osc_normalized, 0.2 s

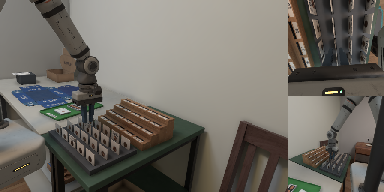R 151 392 900, 0 0 -100, -22 -97 0, 18. Base. Camera 733 -138 1238, -50 82 -28, 84 53 8

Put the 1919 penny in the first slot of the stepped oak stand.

[0.006, 0.003, -0.051, 0.000, 0.000, 0.000, 0.68, 0.000, 0.000, 0.000]
